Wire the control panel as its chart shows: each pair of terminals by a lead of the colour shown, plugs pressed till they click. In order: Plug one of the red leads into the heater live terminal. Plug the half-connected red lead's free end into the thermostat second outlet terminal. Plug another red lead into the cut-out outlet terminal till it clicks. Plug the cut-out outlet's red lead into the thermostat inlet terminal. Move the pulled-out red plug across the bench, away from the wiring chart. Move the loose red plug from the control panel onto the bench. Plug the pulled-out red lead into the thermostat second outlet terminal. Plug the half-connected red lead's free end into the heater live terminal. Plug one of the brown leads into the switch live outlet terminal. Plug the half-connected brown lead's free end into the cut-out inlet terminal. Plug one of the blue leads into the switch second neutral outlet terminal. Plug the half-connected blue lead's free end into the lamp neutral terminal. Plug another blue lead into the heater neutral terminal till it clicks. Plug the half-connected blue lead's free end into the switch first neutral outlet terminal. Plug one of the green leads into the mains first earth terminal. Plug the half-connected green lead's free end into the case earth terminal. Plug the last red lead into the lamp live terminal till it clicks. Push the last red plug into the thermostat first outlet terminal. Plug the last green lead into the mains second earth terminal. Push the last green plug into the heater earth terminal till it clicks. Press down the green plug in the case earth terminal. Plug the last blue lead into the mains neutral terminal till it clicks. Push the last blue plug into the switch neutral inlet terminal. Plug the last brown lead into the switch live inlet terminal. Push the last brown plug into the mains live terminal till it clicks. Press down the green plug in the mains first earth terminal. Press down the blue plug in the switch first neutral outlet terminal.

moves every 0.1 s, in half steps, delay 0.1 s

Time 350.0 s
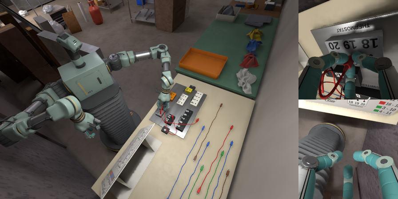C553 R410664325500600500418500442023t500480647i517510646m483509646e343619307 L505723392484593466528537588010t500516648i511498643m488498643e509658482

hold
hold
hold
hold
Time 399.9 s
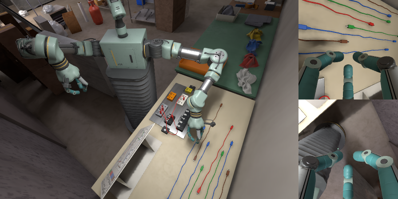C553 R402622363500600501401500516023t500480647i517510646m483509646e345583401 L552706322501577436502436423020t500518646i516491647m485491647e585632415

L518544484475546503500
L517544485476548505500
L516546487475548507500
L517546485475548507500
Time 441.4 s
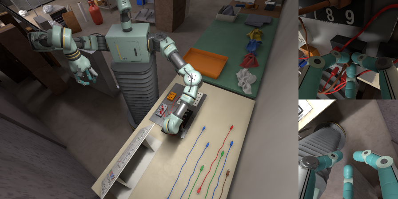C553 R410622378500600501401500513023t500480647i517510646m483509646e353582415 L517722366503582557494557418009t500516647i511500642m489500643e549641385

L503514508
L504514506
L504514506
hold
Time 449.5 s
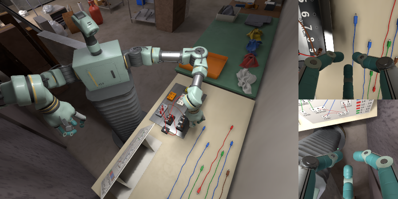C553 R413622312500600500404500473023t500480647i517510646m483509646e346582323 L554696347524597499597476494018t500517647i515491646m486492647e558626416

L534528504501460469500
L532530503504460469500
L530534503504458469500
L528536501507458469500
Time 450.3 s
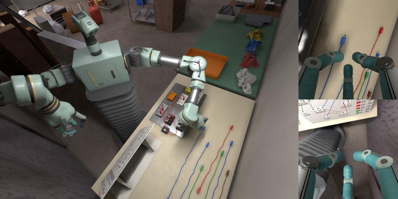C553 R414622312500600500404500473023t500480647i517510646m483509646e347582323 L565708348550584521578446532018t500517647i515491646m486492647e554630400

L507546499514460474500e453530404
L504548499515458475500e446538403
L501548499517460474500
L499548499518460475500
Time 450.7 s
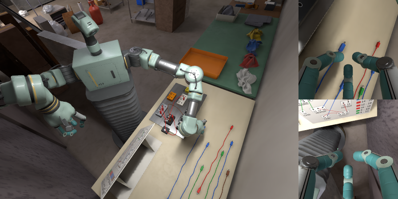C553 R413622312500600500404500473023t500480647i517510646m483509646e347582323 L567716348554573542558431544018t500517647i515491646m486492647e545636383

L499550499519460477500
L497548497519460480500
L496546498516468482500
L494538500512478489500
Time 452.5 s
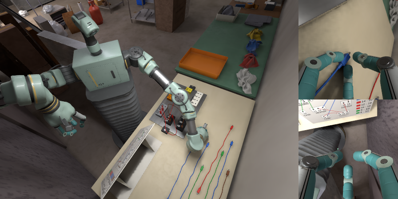C553 R414622312500600500404500473023t500480647i517510646m483509646e347582323 L576734353549559565535419547019t500518647i515492646m485491646e529659370

hold
Li500497501
Lm499497501
Li500496501m499496501
Lt500498500i485506493m515506493
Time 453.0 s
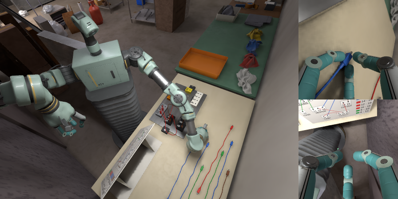C553 R413622312500600500404500473023t500480647i517510646m483509646e347582323 L576735352549559564535419547018t500518647i515494646m485494646e528659370

Li484507491m516507491
L498500504t500498500i487506493m513506493
Li488502494m512502494
Li488500495m512500495
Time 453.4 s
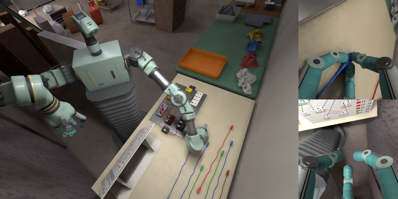C553 R414622311500600501404500473023t500480647i517510646m483509646e347582323 L576735353549559564535419547010t500516647i512498644m489498644e528660370

hold
hold
hold
hold
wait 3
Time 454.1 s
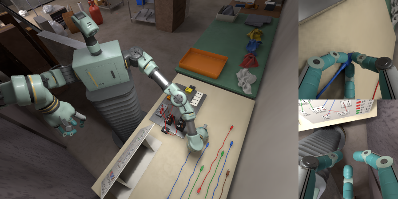C553 R413622312500600500404500473023t500480647i517510646m483509646e347582323 L576735353549559564535419547010t500516647i512497644m489497644e528660370

L495494507
hold
hold
hold
hold
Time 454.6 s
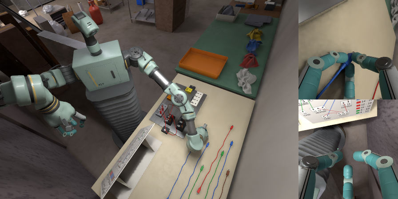C553 R413622312500600500404500473023t500480647i517510646m483509646e347582323 L576735353549559564535419547010t500516647i512497644m489497644e529659370

Li488503496m512503496
Li483506490m516506490
hold
Li483504489
Li484502491m516502491
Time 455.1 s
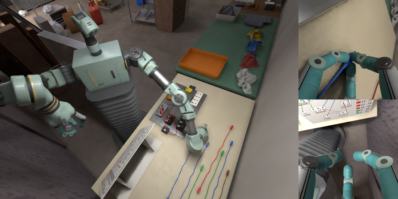C553 R413622312500600500404500473023t500480647i517510646m483509646e346582323 L576735353549559564535419547009t500516647i511500643m489500643e529659370

Lt500499500i484501491m516501491
hold
hold
hold
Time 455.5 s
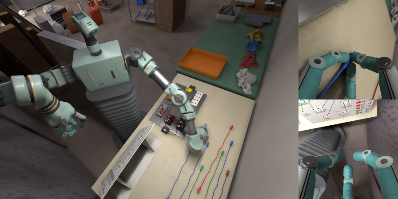C553 R413622312500600500404500473023t500480647i517510646m483509646e347582323 L576735353549559564535419547009t500515647i511500643m489500643e529659370

L497478503499502501500
L497458503493504504500
L497436506485510511500
L494426508476514519500
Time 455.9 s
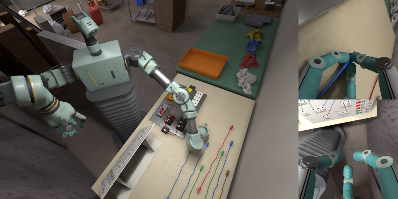C553 R413622311500600501404500473023t500480647i517510646m483509646e347582323 L576732353549560563537420548009t500515647i511500643m489500643e531657371

L492420510470518527500
L490418509466520531500
L488418508466522534500
L488418508466522534500
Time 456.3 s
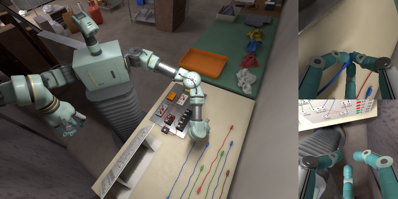C553 R414622312500600500404500473023t500480647i517510646m483509646e346582323 L575720354544578545554437556009t500515647i511500643m489500643e548638389

L485418508467524535500
L485420508470522535500
L478422509471524537500
L474428510473522536500
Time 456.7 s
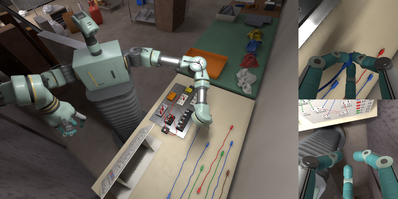C553 R414622312500600501404500473023t500480647i517510646m483509646e346582323 L573709354534590528570456557009t500515647i511500643m489500643e554632402

L477446510479516527500
L485468508488510516500
L493484504
hold
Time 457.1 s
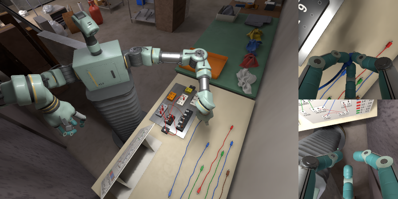C553 R413622312500600500404500473023t500480647i517510646m483509646e346582323 L570702355523596515580473554009t500515647i511500643m489500643e558629415

hold
hold
hold
hold
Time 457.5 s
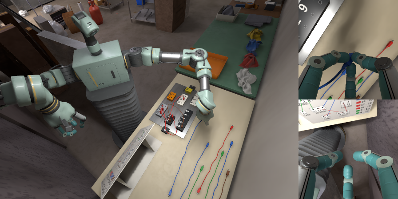C553 R414622311500600501404500473023t500480647i517510646m483509646e346583323 L570702355522596515580473554009t500515647i511500643m489500643e558628415

L497498503
hold
hold
L481484506492506512500
L464470511485514525500
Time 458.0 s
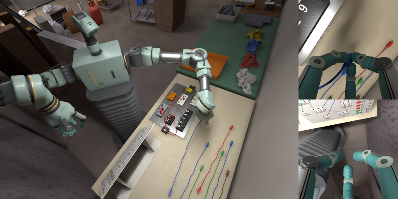C553 R413622312500600500404500473023t500480647i517510646m483509646e346583323 L570702355522596515580473554009t500515647i511500643m489500643e558628416

L447464519479520536500
L438468521477522540500
L431478522478522541500
L430488521480522543500
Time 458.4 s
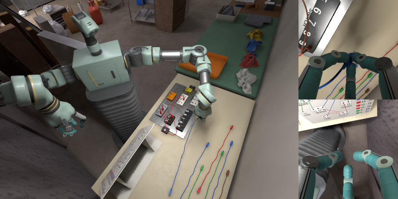C553 R413622312500600500404500473023t500480647i517510646m483509646e346582323 L562697357506600503588494547009t500515647i511500643m489500643e559628427

L430500521481524544500
L433510518481524544500
L438524518482524546500
L444536516482522546500
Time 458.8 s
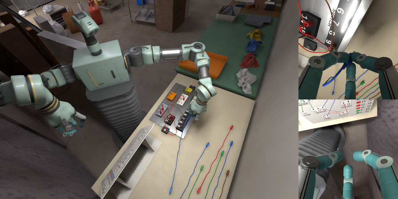C553 R413622312500600501404500473023t500480647i517510646m483509646e346583323 L551698359482598494592519535009t500515647i511500643m489500643e559630434

L458550514485522546500
L474562510487522545500
L487574506491518535500
L494578503493512525500
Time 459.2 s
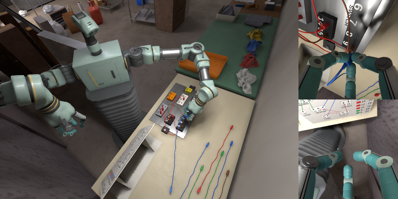C553 R413622312500600500404500473023t500480647i517510646m483509646e346583323 L544705361460591490588541523009t500515647i511500643m489500643e559632435

L496570501
L497554503
L497532503
hold
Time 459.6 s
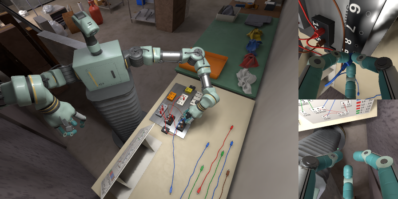C553 R414622311500600501404500473023t500480647i517510646m483509646e346583323 L543716361449586490584552517009t500515647i511500643m489500643e559637430

hold
hold
hold
hold
hold
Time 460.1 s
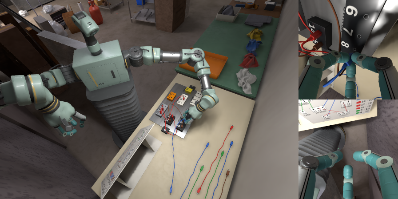C553 R413622312500600500404500473023t500480647i517510646m483509646e346583323 L543719361450586490584551517009t500515647i511500643m489500643e558637430

hold
L497496500
hold
hold
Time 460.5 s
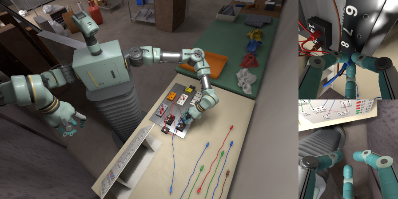C553 R413622312500600500404500473023t500480647i517510646m483509646e346583323 L543719361450586490584551517009t500515647i511500643m489500643e559637430

hold
hold
hold
L496500504500500506500
L496502504498500510500
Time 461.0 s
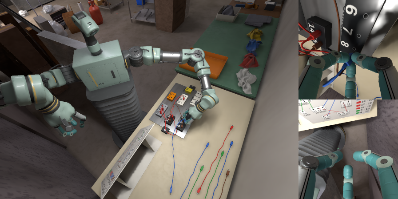C553 R414622312500600500404500473023t500480647i517510646m483509646e346583323 L543718361450586490584551517009t500515647i511500643m489500643e559638430

L496506504497500514500
L497506503495500513500
L497506503
L497504503500500506500
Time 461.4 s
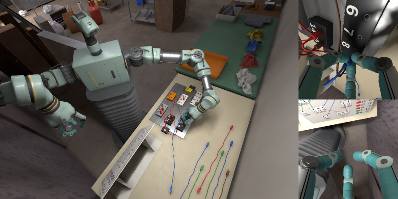C553 R414622312500600500404500473023t500480647i517510646m483509646e346583323 L543720361444582489580557516009t500515647i511500643m489500643e558639429

L497502500500500503500
L497504500
L496506501
L497506503
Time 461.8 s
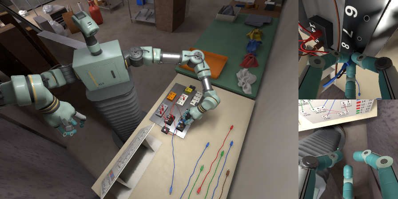C553 R413622312500600500404500473023t500480647i517510646m483509646e346583323 L543721361442581489579559516009t500515647i511500643m489500643e558640428

L497508503
L499510501
hold
hold
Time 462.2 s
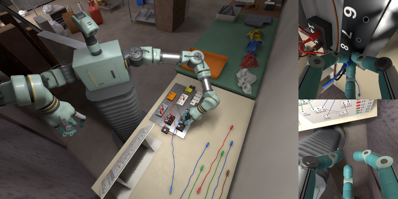C553 R413622312500600500404500473023t500480647i517510646m483509646e346583323 L543722361442581489579559516009t500515647i511499643m489499643e558640428

hold
hold
L497506503
L496508504
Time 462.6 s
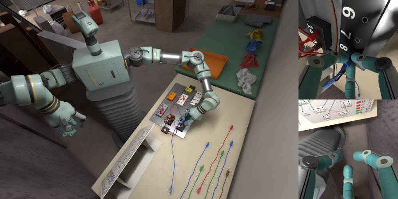C553 R413622312500600500404500473023t500480647i517510646m483509646e347583323 L543722361442581489579559516009t500515647i511499643m489499643e558640427

L497510506e501500486
L498512504e499500487
L498512504
hold
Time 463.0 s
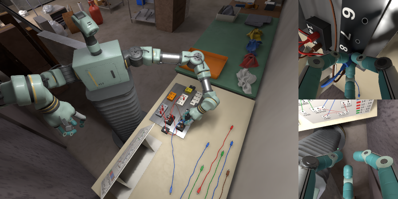C553 R413622312500600500404500473023t500480647i517510646m483509646e347582323 L543723361442581488579559516009t500515647i511498642m489498642e558640427

Lt500501500
hold
hold
L497504503t500505500i509490505m491491505
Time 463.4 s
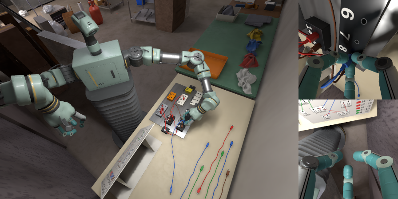C553 R413622312500600500404500473023t500480647i517510646m483509646e347582323 L543723361442581488579559516009t500516647i511498642m489498642e558640427

L496498504502500496500t500505500i511489506m490489506
L494492503503500486500i511488505m489488505
L492482500505500473500t500505501i505496502m495495502
L492478500507500464500t500505501i499501499m500501499
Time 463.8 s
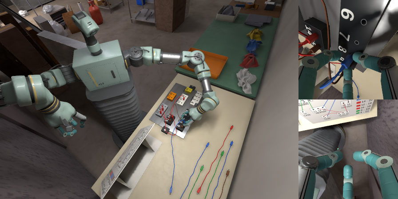C553 R414623311500600501404500473023t500480647i517510646m483509646e347583323 L543723361445583489581556516029t500519646i521487648m480487648e558640427

L490476498508500458500t500502501m503503499
L490476498508500458500
L492478497508500458500t500499500
L492480497508500458500
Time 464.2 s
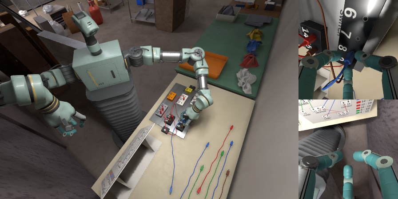C553 R413622312500600500404500473023t500480647i517510646m483509646e346582323 L542720361464593493591536518028t500522647i519489647m481489647e559636430

L492480497509500457500
L492480497509500457500
L492480497507500461500
L493484498506500471500
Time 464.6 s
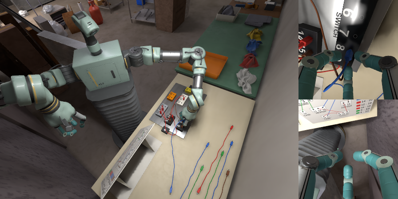C553 R414622312500600501404500473023t500480647i517510646m483509646e346582323 L542718361489599498597511519027t500521647i519489647m482489647e559634427

hold
hold
hold
hold
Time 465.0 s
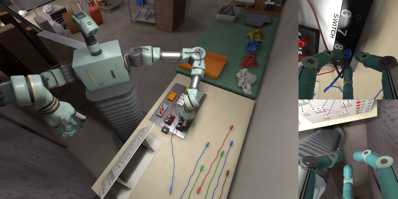C553 R413622312500600500404500473023t500480647i517510646m483509646e346582323 L542717361496600500598504520027t500521647i519489647m482489647e559633426

hold
L497500503t500494500i493504500m504503500
L496502504i491506500
Lt500494500i495503500m505503500
L496500504t500494500i495503500m505503500
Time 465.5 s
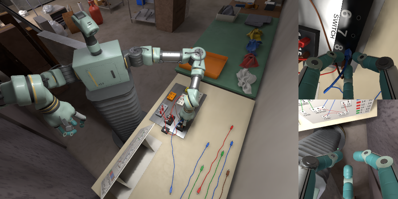C553 R413622312500600500404500473023t500480647i517510646m483509646e346582323 L542717361496600500598504520015t500516647i512493647m485492647e559634426

Lm505503500
Lt500494497i491505496m508505496
L500498503t500499500i499501500m502501500
hold
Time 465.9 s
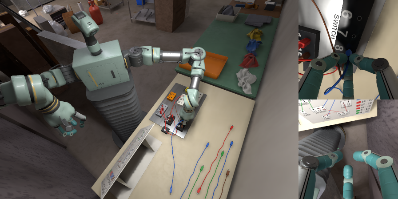C553 R414622312500600500404500473023t500480647i517510646m483509646e346582323 L542718361496600500598504520004t500510646i508496646m491495646e559634426

Li502498501
L499500501i501499500
hold
L499498501
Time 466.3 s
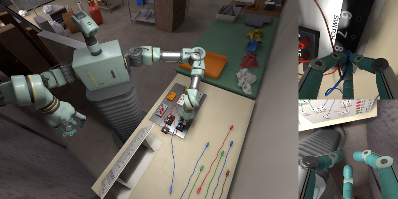C553 R413622312500600500404500473023t500480647i517510646m483509646e346582323 L542718361496600500598504520007t500511647i510494647m490494647e559634426

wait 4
L499500501
L499506501
L497512503
L497516503m501500499
